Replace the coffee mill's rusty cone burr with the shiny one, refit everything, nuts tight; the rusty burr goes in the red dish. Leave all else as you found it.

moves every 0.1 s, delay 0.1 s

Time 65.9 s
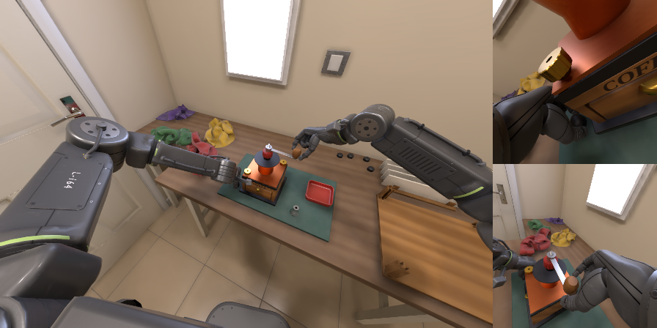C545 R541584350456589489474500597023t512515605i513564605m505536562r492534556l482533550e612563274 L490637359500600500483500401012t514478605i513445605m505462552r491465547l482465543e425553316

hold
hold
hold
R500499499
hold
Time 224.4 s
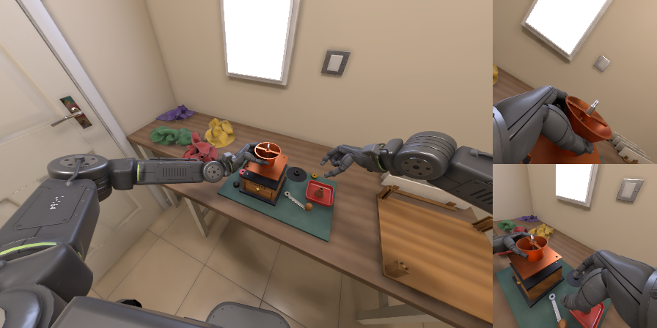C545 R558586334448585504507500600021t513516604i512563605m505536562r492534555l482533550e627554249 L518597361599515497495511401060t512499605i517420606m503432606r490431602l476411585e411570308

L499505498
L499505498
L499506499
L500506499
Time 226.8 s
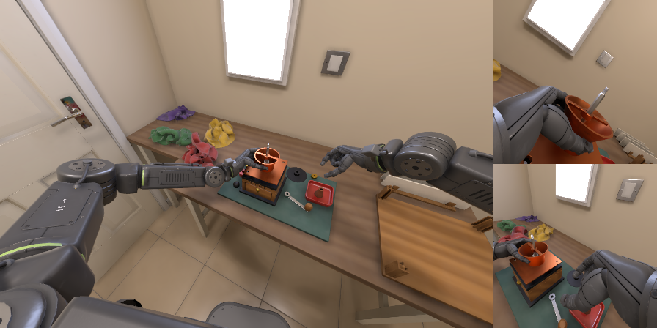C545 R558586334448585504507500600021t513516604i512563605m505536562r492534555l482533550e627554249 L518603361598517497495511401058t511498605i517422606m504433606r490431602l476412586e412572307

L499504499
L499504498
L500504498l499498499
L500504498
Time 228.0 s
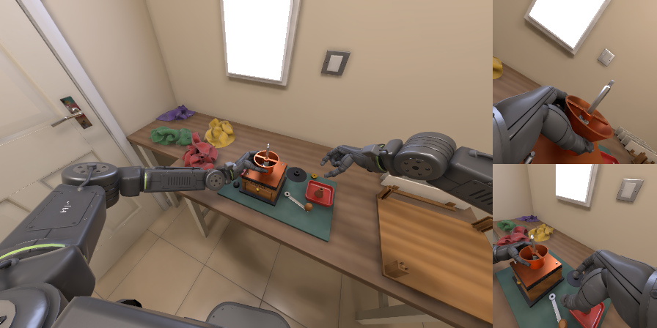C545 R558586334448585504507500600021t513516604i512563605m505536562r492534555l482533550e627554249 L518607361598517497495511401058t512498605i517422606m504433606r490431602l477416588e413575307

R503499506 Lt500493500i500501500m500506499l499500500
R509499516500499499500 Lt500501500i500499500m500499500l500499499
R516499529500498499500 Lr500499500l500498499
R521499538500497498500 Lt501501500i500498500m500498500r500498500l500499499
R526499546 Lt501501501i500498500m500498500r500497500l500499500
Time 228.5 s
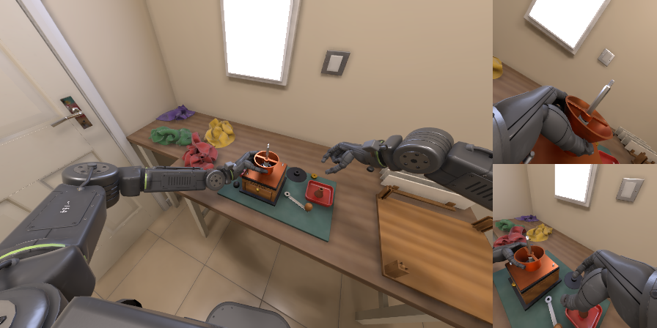C545 R562586340448586502505500600021t513516604i512563605m505536562r492534555l482533550e625554254 L518607361598518497495511401062t511500605i517420606m504431606r490431602l477414587e413575307

R530499551501497498500 Lt501503501i500496500m501496500r500495500l500498499
R531501554501497497500 Lt501510498i501490497m500486499r500487500l499492495
R531504553501497497500e478502539 Lt502518493i501484493m500478497r500478498l499489492
R526513546501497497500 Lt500520490i501485492m499480496r500480497l500491493
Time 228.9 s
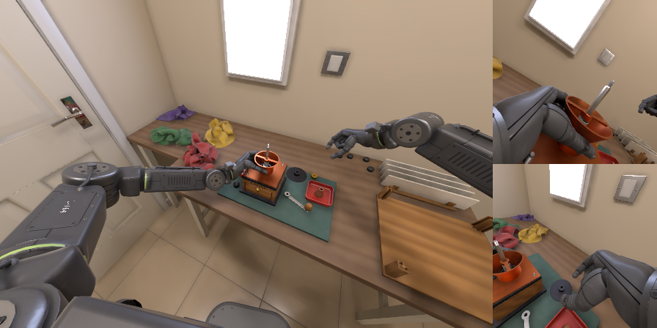C545 R572587358450587500501500600021t513516604i512563605m505536562r492534555l482533550e619556266 L518607361598517497495511401078t512507604i517413605m504421606r490421602l477410584e413575307

R520525535501497497500 Lt500510495i500491495m499486496r500487496l500496496
R512540522501497497500 Lt500500499i500498499
R506553511501498497500 Lt501496502i500502501l499500500
R502558503500498497500 L495498499i500503502l499500500
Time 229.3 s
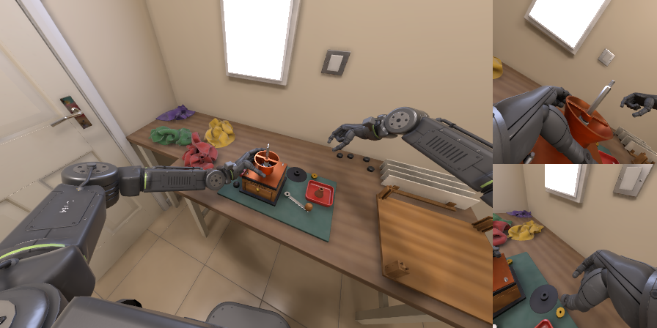C545 R579596370453588499497500600021t513516604i512563605m505536562r492534555l482533550e614561273 L518607361598517497495511401081t513520598i518402599m503404602r490404598l477406581e413575307

R500557500500498498500 L489496499t500498501l499500500
R500550499500498498500 L480493499t501499500
R499544498500498498500e490520506 L473490499t499500500
R499536498501498498500e492513505 L465487500
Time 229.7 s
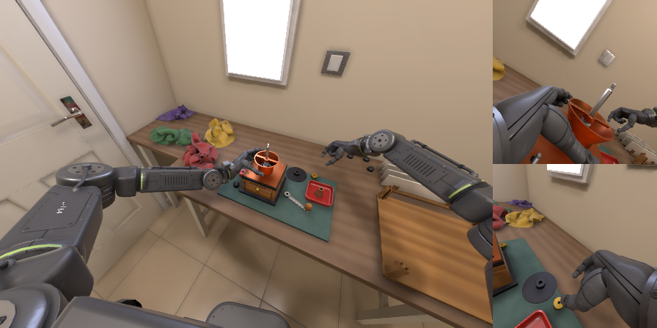C545 R579615370455589497494500600021t513516604i512563605m505536562r492534555l482533550e610569275 L513605361598518497495511401081t513517600i518404600m503403602r490404598l477407582e408573305

R499529498e492513506 L458484500t499500500
R499523499500499499500e492511505 L456481500
R499519499500499499500 L458480500
R500512499 L464482500
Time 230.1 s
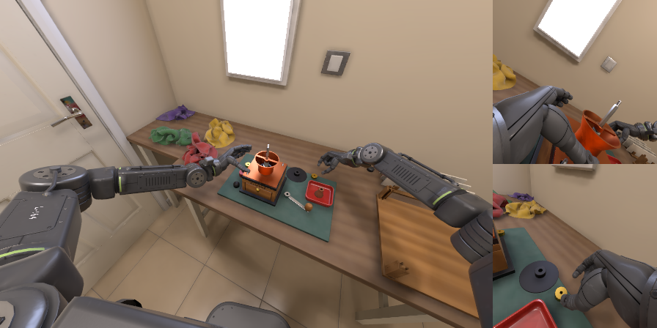C545 R579626370456590497492500600021t513516604i512563605m505536562r492534555l482533550e609573276 L499600361598518497495511401081t512517600i518404601m503403602r490404598l477407582e398569298

L470484500
R500502499 L477487500
L482489500
L488493499500500500500
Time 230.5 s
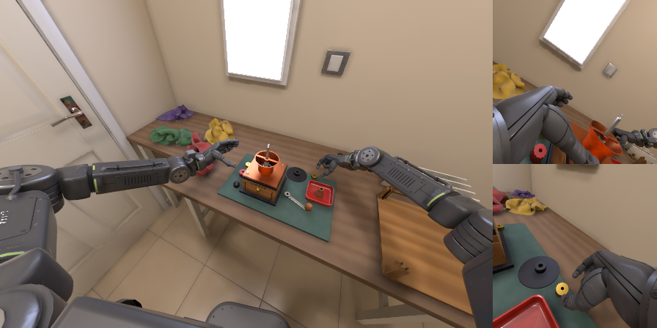C545 R579628370457590496492500600021t513516604i512563605m505536562r492534555l482533550e608574276 L489595362598517497495511401081t512517600i518404601m503403602r490404598l477407582e393564294

hold
hold
hold
L500499499
hold
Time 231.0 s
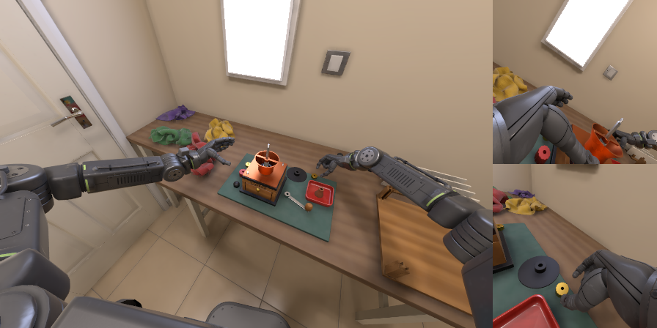C545 R579628370457590496492500600021t513516604i512563605m505536562r492534555l482533550e608574276 L487594362598517497495511401081t512517600i518404601m503403602r490404598l477407582e392563293

Ll499498498
Lt501499501i499501501m500510501r500503501
Lt500497502i497504502m500532497r499523503l500508505
Lt500495503i496506503m501554477r500554487l503536506
Lt500495503i496506503m502547464r502556465l506556486
Lm501525470r503535460l505547464
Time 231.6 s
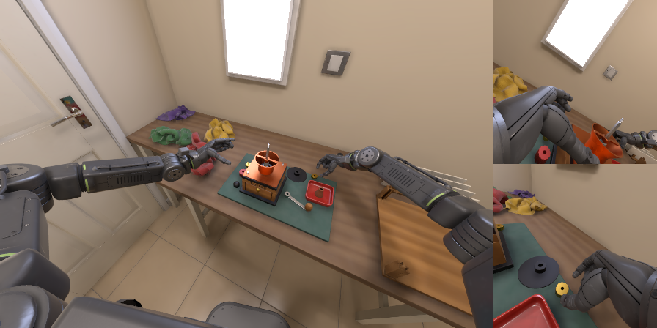C545 R579628370457590496492500600021t513516604i512563605m505536562r492534555l482533550e608574276 L487594362598517497495511401073t512514602i514408603m504449590r489445595l478432591e392563293

Lm501507482r502510471l504522463
Lm501502492l501503479
hold
Lm500500498r500500498
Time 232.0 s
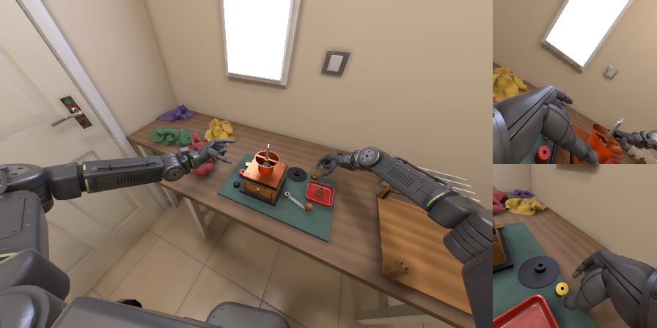C545 R579628370457590496492500600021t513516604i512563605m505536562r492534555l482533550e608574276 L487594362598517497495511401061t513511603i513411604m505463564r492466557l482467552e392563293

Lr500500498l500500499
hold
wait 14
L502502504499499506500t500494501i500505501
L504506509498499512500t500488501i500512501
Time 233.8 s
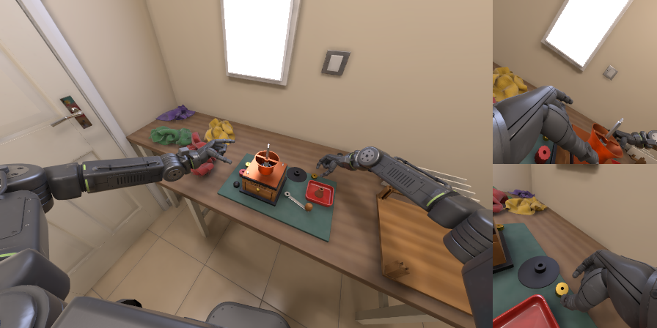C545 R579628370457590496492500600021t513516604i512563605m505536562r492534555l482533550e608574276 L487594362598519497495511401059t513510603i513413604m505463562r492466555l482467550e392563293

L507510516496498518500t500484501i500516501
L510512520495497522500t500487500i500514500
L512515524495496527500t500487500i500513500e518519514
L512518528495497531500t500497500i500502500e525516520
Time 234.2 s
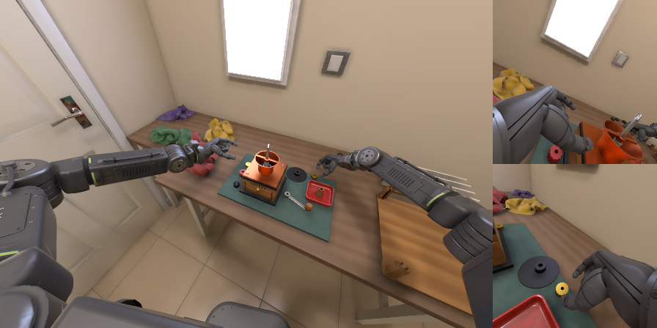C545 R579628370457590496492500600021t513516604i512563605m505536562r492534555l482533550e608574276 L490599369591542497495504400032t513492604i513431605m505463562r492466555l482467550e396564297

L512520533498500534500t500493500i500506500m500500499l500500499
L513521535501504535500t500499500i500502500m500501500l501500500
L515522534503507535500t500496500i500505500m500500501l501500500
L514521531503508532500t500496500m500500501l500500501
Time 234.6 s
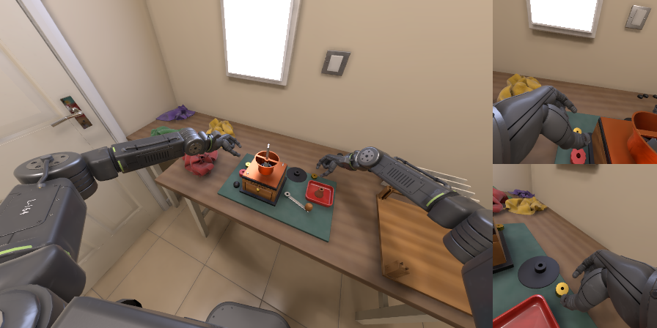C545 R579628370457590496492500600021t513516604i512563605m505536562r492534555l482533550e608574276 L493608380567574495492500400026t513488604i513436605m505464562r492466555l483467550e409564307

L513522525503507527500t500499500i500501500
L511524518503506521500t500492499i500508499m500500499r500500499l500500499
L509527510502504513500t500499500i500501500r499500500l500500499
L507528505t500495500i500504500r499500500
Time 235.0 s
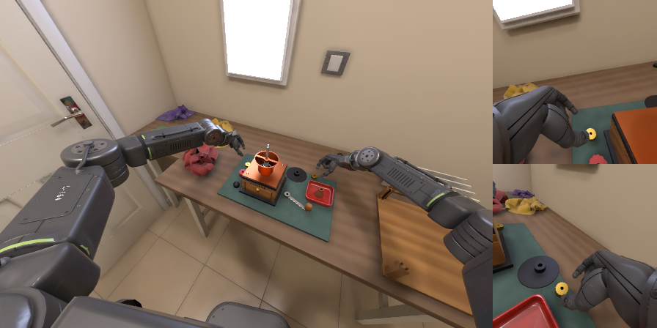C545 R579628370457590496492500600021t513516604i512563605m505536562r492534555l482533550e608574276 L497617388545589492484500401018t513482604i513441605m505464562r492466555l482467550e422564314

L504526501t500501501i500497501m500500501r500500501e515509504
L503521499501500501500t500501500i500498500l500500501e510507502
L503518498
L503515498
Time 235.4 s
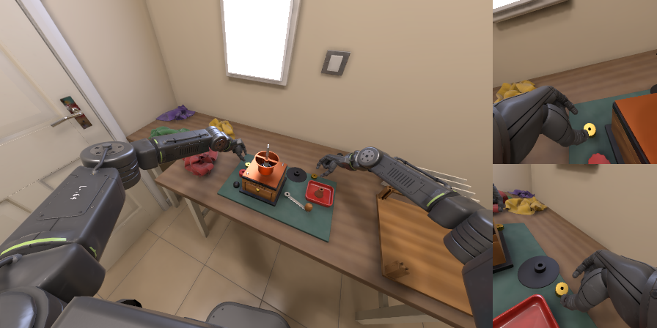C545 R579628370457590496492500600021t513516604i512563605m505536562r492534555l482533550e608574276 L498625388543590492483500401020t513483604i513438605m505464563r492466556l482467550e426567315

L501511498
L500505499
hold
hold
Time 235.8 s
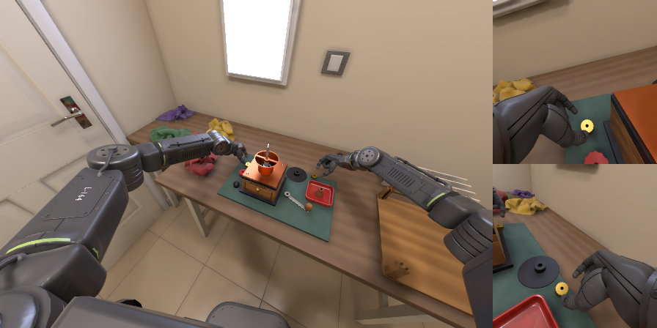C545 R579628370457590496492500600021t513516604i512563605m505536562r492534555l482533550e608574276 L499628388543590493483500401020t513484604i513438605m505464563r492466556l482467550e427568315

hold
R497504499 L502505498
R495511500 L503511498
R492516500 L505517498
R492518500 L506519499
R492515499 L506516498
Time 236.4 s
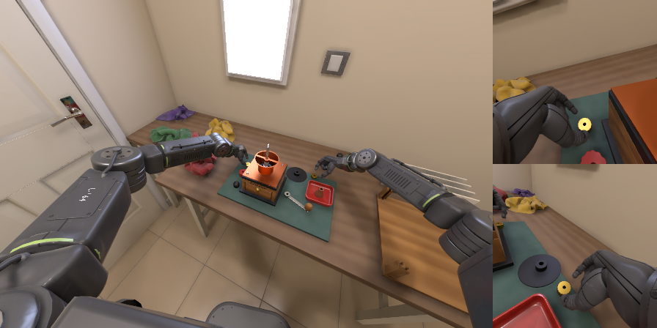C545 R578632371457590496492500600021t513516604i512563605m505536562r492534555l482533550e606576277 L500632388543590492483500401020t513484604i513438605m505464563r492466556l482467550e429571315

R494511499 L505511498
L502505498
hold
hold
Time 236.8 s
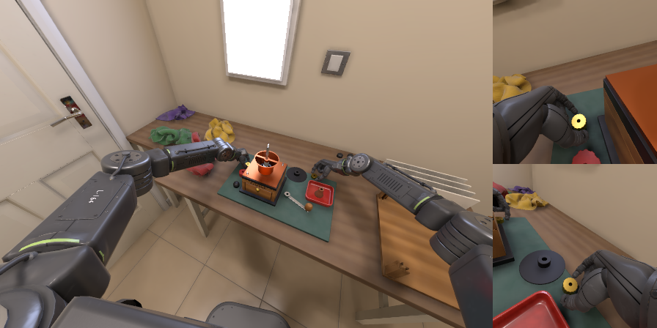C545 R576636371457590496492500600021t513516604i512563605m505536562r492534555l482533550e605578277 L502636388543590492483500401020t513484604i513438605m505464563r492466556l482467550e431573315

Rt499503500i500498500 Lt500497500i500502500
Rt499508500i500493500 Lt500492500i500507500
Rt500501500i501497500 Lt500498500i500501500
Rt501506499i501494499m500500499r500500499 Lt500493499i500506499m500500498r500500499l500500499
Rt500503500i500497500m500501500r500500501 Lt501488497i501511497m500500497r500500497l501500498
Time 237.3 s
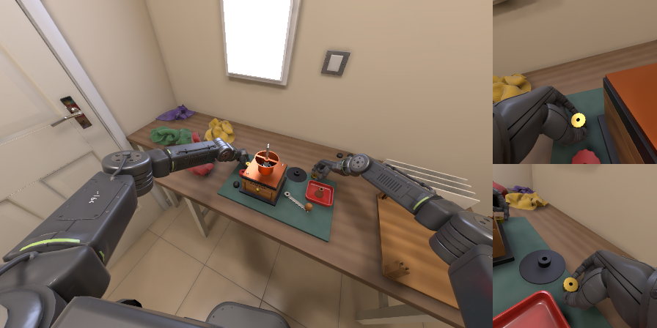C545 R576636371457590496492500600014t513520604i513558605m505536562r492534555l482533550e605578277 L502636388543590492483500401014t513479604i513441605m505464563r492466556l482467550e431573315

Lt501485496i502514496
Rt500501500i499500500r500500501 Lm500500497l501500498
Rt501506498i501494498m500500499r500500498l500500499 Li502513497m500500497r500500498l501500498
Rt501511497i502489497m500500497l501500498 Lr500500498
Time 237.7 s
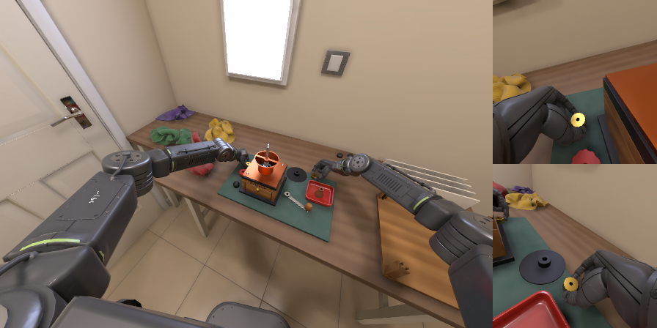C545 R576636371457590496492500600012t513522604i513557605m505537562r492534556l482533550e605578277 L502636388543590492483500401010t512476604i513444605m505463559r492466553l483467548e431573315

Rt501513496i502488496r500500497 Lm500500497r500500498l500500498
Ri502487497m500500497l501500498
Rt501513497m500500497r500500498l500500498 Lt502487497i501513496m500500497r500500498l500500498
Rr500500498l500500498
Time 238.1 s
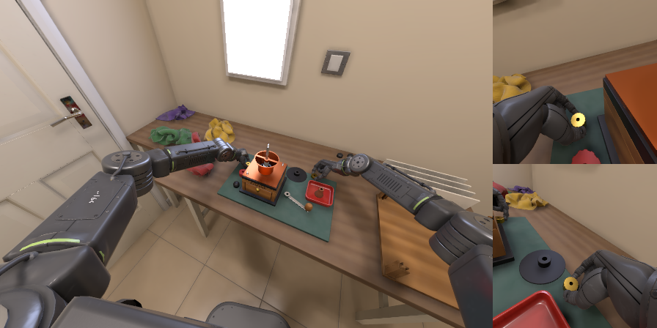C545 R576636371457590496492500600010t513524604i514555605m506537559r492534553l483533547e605578277 L502636388543590492483500401010t512476604i513444605m505463556r492466551l482467546e431573315

Rm500500497r500500498l500500498
Lt503487496m500499498r500499498l500499499
Rt501513496m500500498r500500498l500501498
Ri501487496m500500498r500500498
